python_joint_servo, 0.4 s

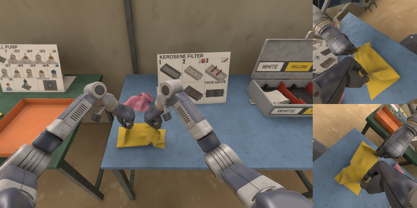R joints -2 49 -32 68 43 -97 -51, 514 -3 55, -1 -26 -96, 3 96 -26, 0, tips 14 38 125, 17 51 126, 7 45 63, -10 43 56, -22 42 51. L joints 36 58 -66 70 81 -86 -67, 519 145 49, 0 9 -100, 3 100 9, 0, tips 14 -43 124, 16 -58 126, 7 -45 63, -10 -43 56, -22 -42 51. Torso joints 554. Base. Head 0 45. Camera 116 1 617, 70 0 -71, 0 -100 0
right.servo_j([-0.028, 0.858, -0.551, 1.180, 0.746, -1.692, -0.895])
right.gripper.move(0.000)
right.move_thumb(0.014, 0.038, 0.125)
right.move_index(0.017, 0.051, 0.126)
right.move_middle(0.007, 0.045, 0.063)
right.move_ring(-0.010, 0.043, 0.056)
right.move_little(-0.022, 0.042, 0.051)
left.servo_j([0.634, 1.021, -1.154, 1.227, 1.421, -1.496, -1.161])
left.gripper.move(0.000)
left.move_thumb(0.014, -0.043, 0.124)
left.move_index(0.016, -0.058, 0.126)
left.move_middle(0.007, -0.045, 0.063)
left.move_ring(-0.010, -0.043, 0.056)
left.move_little(-0.022, -0.042, 0.051)
torso.move(0.554)
base.move(0.000, 0.000, 0.000)
head.move(-0.002, 0.786)

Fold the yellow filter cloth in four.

right.servo_j([-0.109, 0.981, -0.608, 1.051, 0.677, -1.762, -0.841])
right.gripper.move(0.001)
right.move_thumb(0.018, 0.065, 0.113)
right.move_index(0.022, 0.024, 0.111)
right.move_middle(0.007, 0.044, 0.063)
left.servo_j([0.622, 1.035, -1.107, 1.174, 1.472, -1.509, -1.207])
left.move_thumb(0.018, -0.069, 0.112)
left.move_index(0.020, -0.032, 0.114)
left.move_little(-0.021, -0.042, 0.051)
